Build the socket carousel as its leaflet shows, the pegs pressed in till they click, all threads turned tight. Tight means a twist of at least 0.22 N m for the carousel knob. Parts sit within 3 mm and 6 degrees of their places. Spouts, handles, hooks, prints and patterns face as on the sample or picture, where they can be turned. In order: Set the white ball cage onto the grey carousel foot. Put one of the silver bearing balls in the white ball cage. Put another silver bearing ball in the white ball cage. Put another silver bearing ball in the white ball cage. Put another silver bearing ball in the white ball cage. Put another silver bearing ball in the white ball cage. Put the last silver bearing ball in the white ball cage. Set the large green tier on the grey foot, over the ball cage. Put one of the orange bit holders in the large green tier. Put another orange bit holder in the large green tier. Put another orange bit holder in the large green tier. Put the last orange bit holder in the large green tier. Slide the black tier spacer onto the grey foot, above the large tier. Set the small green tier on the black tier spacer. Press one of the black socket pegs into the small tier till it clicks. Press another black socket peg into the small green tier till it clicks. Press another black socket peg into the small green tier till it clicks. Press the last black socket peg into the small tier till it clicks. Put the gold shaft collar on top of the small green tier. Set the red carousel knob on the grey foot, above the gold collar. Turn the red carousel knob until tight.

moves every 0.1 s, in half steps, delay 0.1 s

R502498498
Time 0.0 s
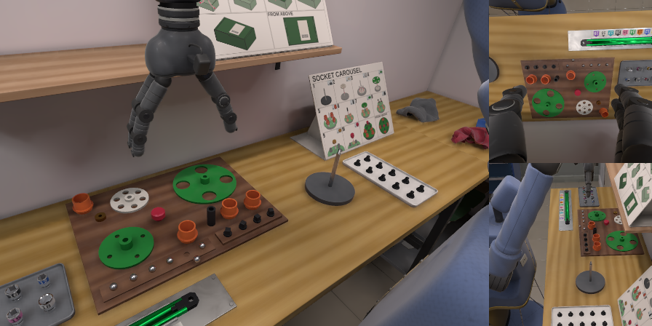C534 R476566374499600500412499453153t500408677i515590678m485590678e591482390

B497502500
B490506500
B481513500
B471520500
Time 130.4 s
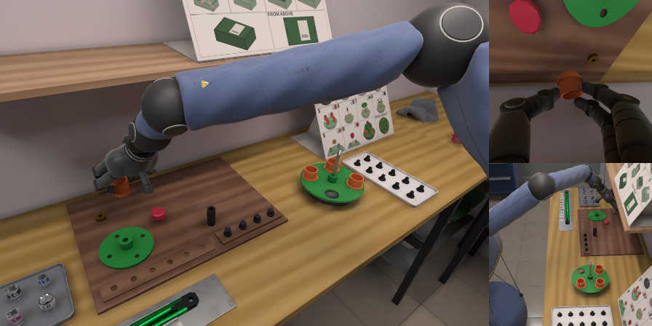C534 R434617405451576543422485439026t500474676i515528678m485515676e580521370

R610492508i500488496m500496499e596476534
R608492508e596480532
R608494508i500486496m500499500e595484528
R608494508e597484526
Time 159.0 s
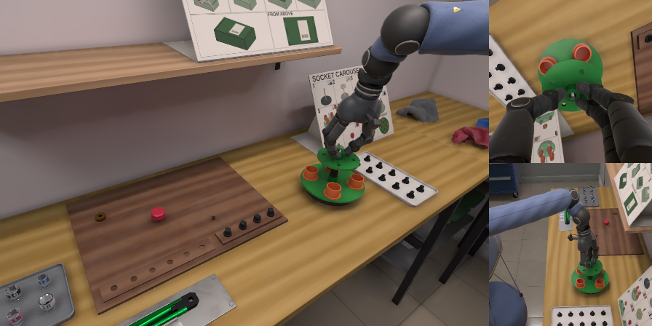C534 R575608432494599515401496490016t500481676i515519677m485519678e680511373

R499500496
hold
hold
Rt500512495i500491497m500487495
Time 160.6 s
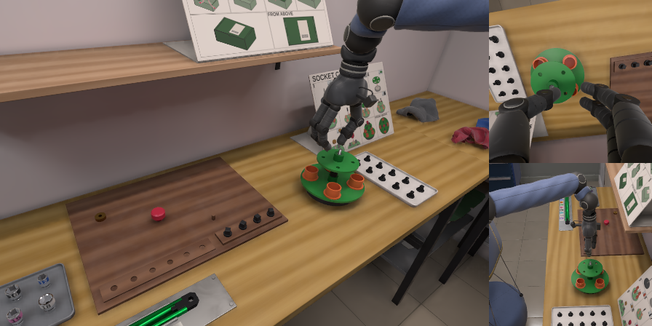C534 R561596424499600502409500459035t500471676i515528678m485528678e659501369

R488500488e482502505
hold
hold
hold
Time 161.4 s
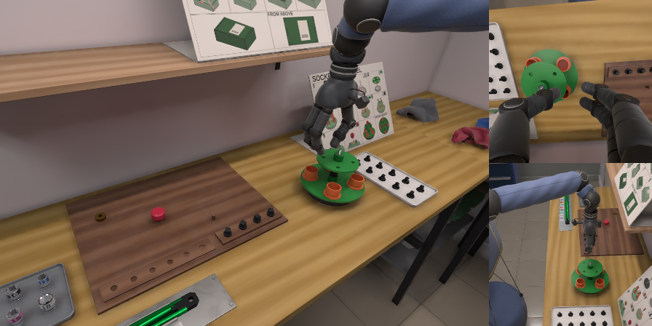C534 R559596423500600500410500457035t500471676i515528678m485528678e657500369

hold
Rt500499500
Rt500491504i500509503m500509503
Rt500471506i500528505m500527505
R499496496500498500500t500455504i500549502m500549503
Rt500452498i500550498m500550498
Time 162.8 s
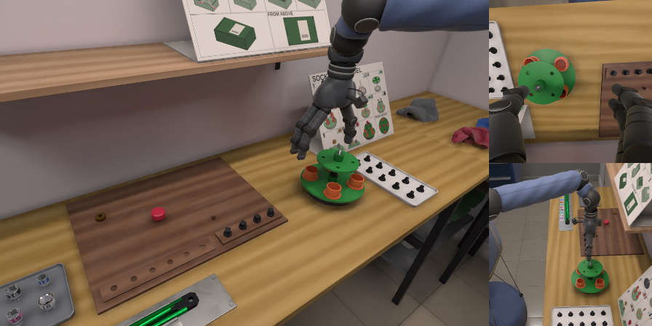C534 R556595421500600500412500452139t500418677i515579678m485579678e654500369

R457518468500454500500t500508500i500489500m500489500e472498500
R459530470500444502500t500507500i500489500m500489500e474500502
R461532471500440502500t500506500i500488500m500489500e476502504
R464532473500440502500t500506500i500488500m500489500e477508509
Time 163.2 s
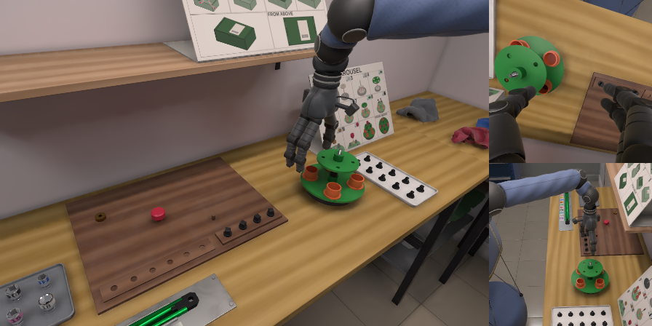C534 R547601415500600500436500423116t500427677i515566678m485566678e648499368

R466534473500440502500t500507500i500488500m500489500e482524527
R468534474500440502500t500508500i500488500m500489500e482526529
R468536476498440500500t500509500i500488500m500488500
R468534476498440500500t500509500i500488495m500488497
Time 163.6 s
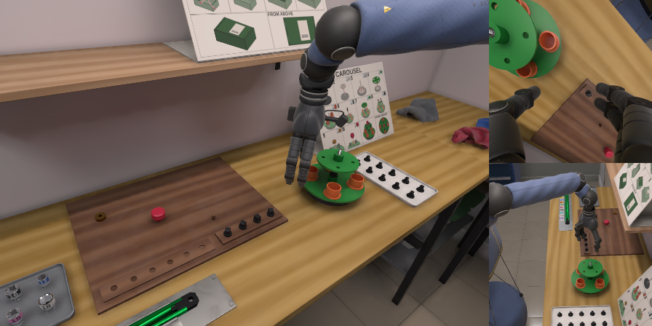C534 R540609410500600500476500403094t500436677i515551678m485553678e643502372

R466536475500440502500t500509500i500488490m500488492e480528527
R468538474500440502500t500509500i500487483m500488486e480532531
R468540476500442502500t500509500i500489487m500488485e472520518
R466540475500442502500t500511495i500490492m500490490
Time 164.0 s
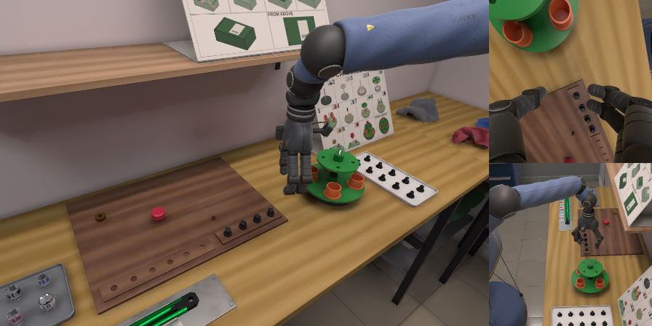C534 R533618406500600500520500402066t500447677i515534663m485536665e638506375

R468540474500448500500t500511489i500490497m500490495
R472544478500464500500t500512485i500494499m500491498
R477544481500480502500t500512486i500495499m500494499
R488526490500492502500t500510492i500495500m500495500
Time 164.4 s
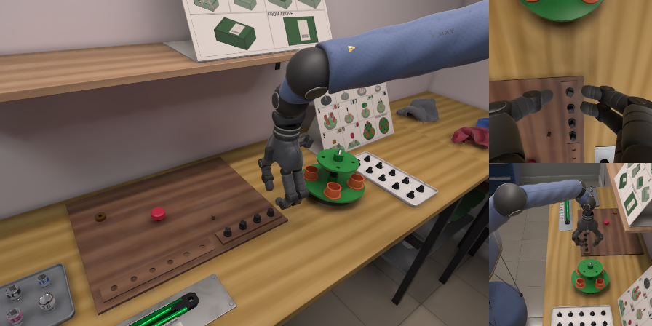C534 R527627401500600500547500412040t500463662i515526660m485525660e631508377

Rt500508496i500495500m500496500
Rt500506499
Rt500505500m500498500
Rt500504500i500501500m500501500
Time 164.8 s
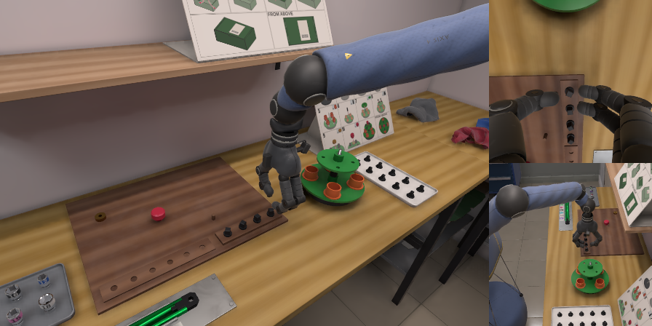C534 R526628401500600500548500412027t500472658i515521660m485522660e631509377

R498498498t500504499i500498499m500498499
R498502498t500504500i500496500m500496500
R498522498t500505500
R498542498t500504501i500496501m500496501e488522518
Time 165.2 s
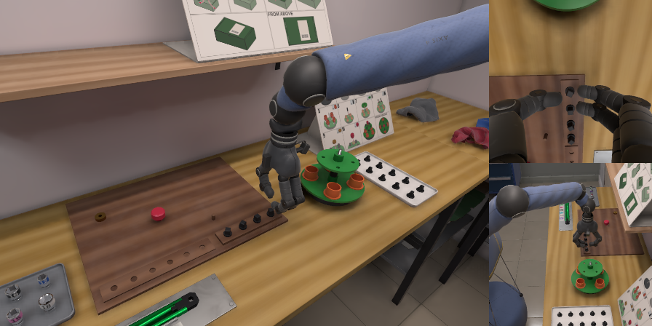C534 R526630401500600500548500412020t500477658i515518660m485519660e631510378

R498542498t500504500i500495500m500495500e488520516
R497526496t500504500i500495500m500495500
R499512496t500504500i500495500m500495500
R501504496t500504500i500495500m500495500
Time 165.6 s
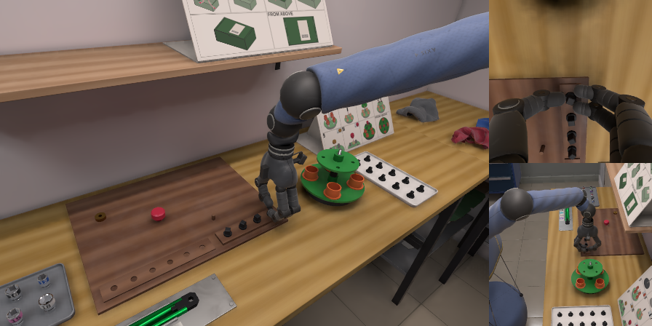C534 R526637401500600500548500412010t500482659i515513660m485514660e629512381

Rt500504500i500495500m500495500
R500498498t500499500i500495500m500501500
Rt500504497i500497498m500496498
Rt500510494i500494496m500492495
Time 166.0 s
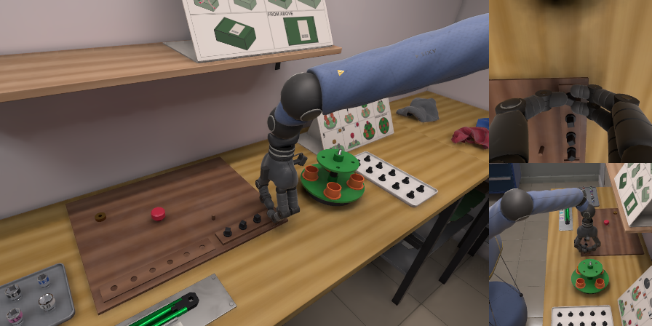C534 R526638401500600500548500412005t500483659i515508660m485512660e629513381

Rt500514491i500492493m500488493
Rt500513492i500493495
R500498498t500514492i500494497m500485492
Ri500497500m500484492
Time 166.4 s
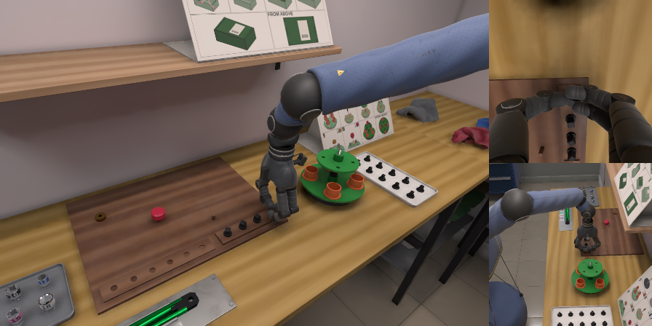C534 R526638401500600500548500412000t500485658i515500654m485513660e629513381

Rt500514492m500483492
R502500498i500497500
hold
Rt500515491i500497499m500481491
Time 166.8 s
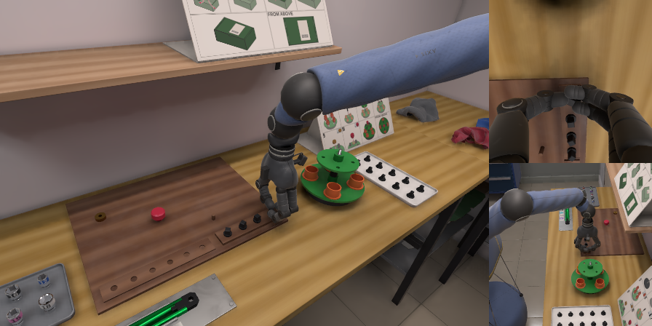C534 R526638401500600500548500412000t500486659i515499655m485514661e629513381

hold
hold
R500490498
R504478499
R515460506
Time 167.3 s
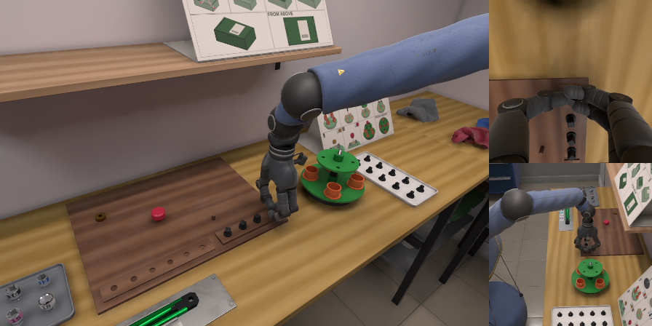C534 R526636401500600500548500412000t500486659i515499656m485514662e630512380

R530448514t500515490i500496498m500480489e536496501
R548438523498504500500e556504508
R563434531498510498500e565498501
R572432534498514498500e563486489
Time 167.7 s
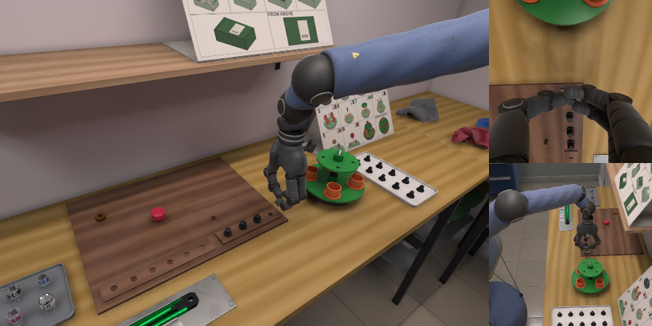C534 R534626405499600499546499411000t500486659i515499656m485514662e642510380

R574432536498516498500e562482483
R574434536498516498500e558482481
R576436537498516498500e554484480
R576438537498516498500e552484480
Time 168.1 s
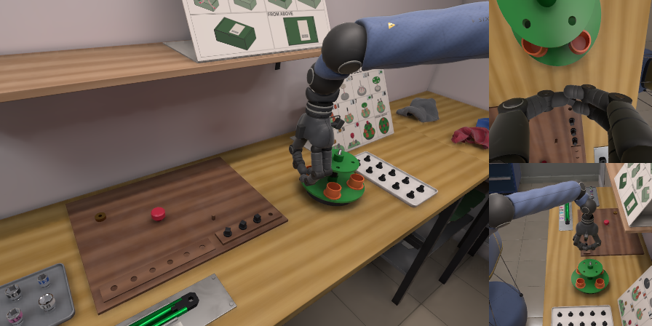C534 R550612413499600497535498406000t500486659i515499656m485513662e656506375

R578442537498516498500e548488481
R583452540498516498500e548492483
R585468542498516498500
R587492544500514498500
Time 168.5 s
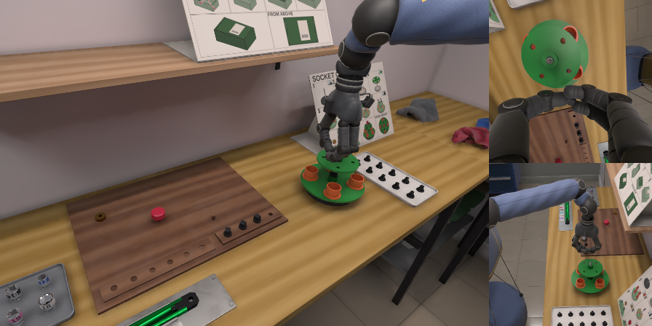C534 R568601422498600495524495403000t500486659i515499656m485513662e668505371

R584518538500512498500
R567536531500508498500e540524512
R548542521e528522512
R521526507
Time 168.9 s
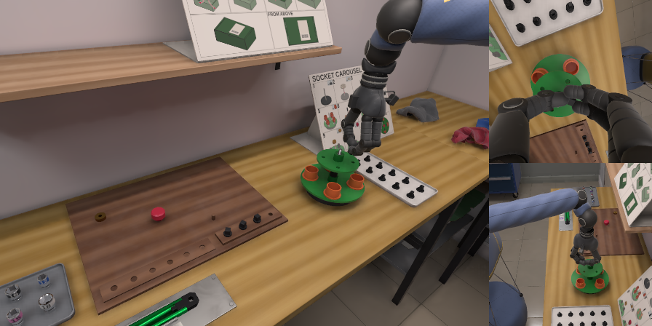C534 R584606430498600494517494402000t500486659i515499656m485513662e678509373

hold
R498496498
hold
Rt500515491m500479488
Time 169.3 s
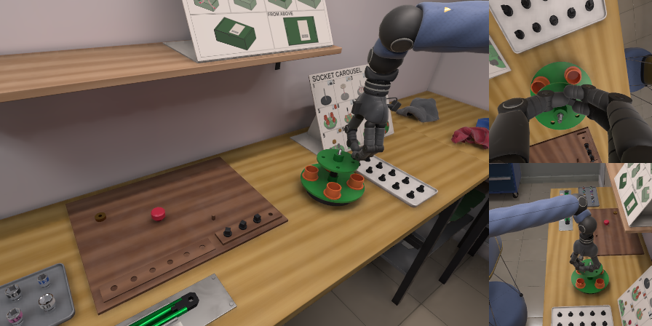C534 R586608431499600494517495402000t500486659i515499656m485513662e679510373

hold
R499500496500506500500
R499508496500518500500
R499514496500520500500
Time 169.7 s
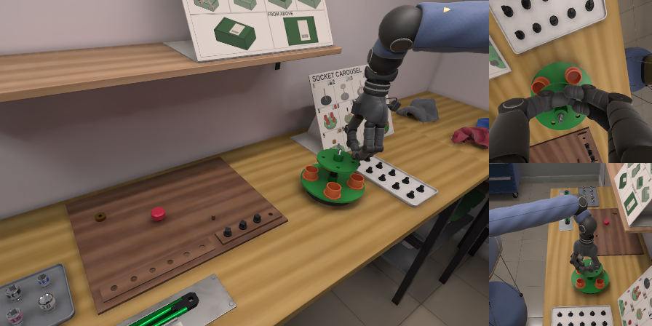C534 R586609431498600494513495401000t500486660i515499656m485513662e679511374

R499514496500512500500
R499508496
R499506496
R499508496
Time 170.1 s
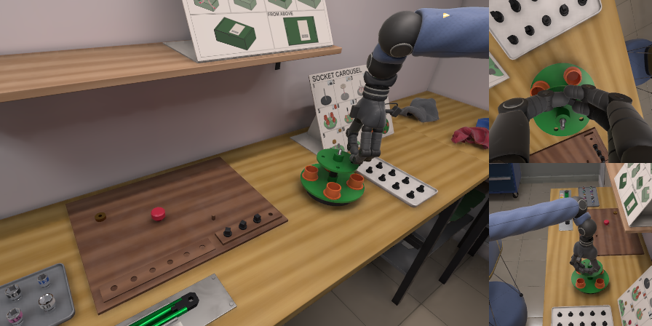C534 R586612430498600494506495400000t500486660i515499656m485513662e680513375

R500512498
R500518498
R500520498
R502516498
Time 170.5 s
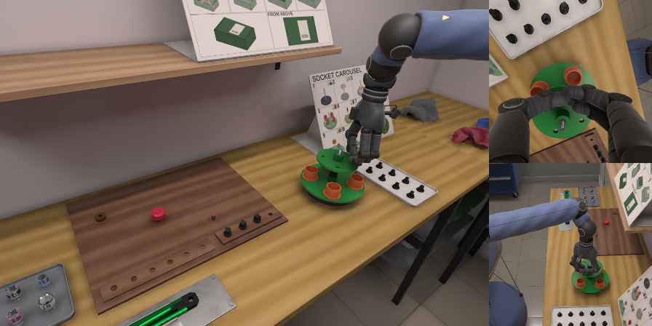C534 R586614431498600495506495400000t500486659i515499656m485514662e681514376

Rt500516490m500481491
hold
hold
R501506496
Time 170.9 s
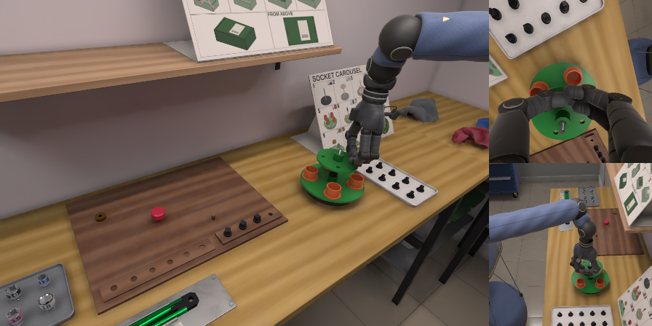C534 R586614431497600495506495400000t500487659i515499656m485514662e681514376

R501500496
R501496496
R499492496500498498500
R500492498500488498500
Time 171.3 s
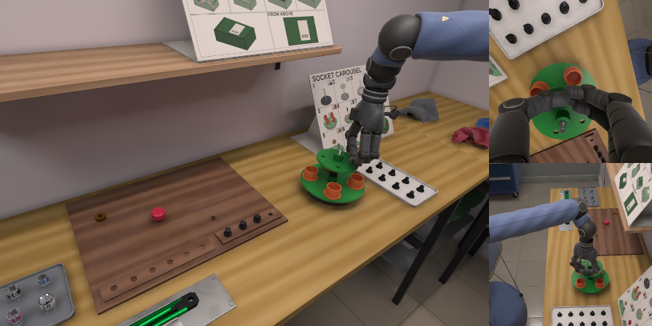C534 R586613431498600494506494400000t500487660i515499656m485514663e681513376

R500494498500480500500e489492496
R499496496500484500500
hold
hold
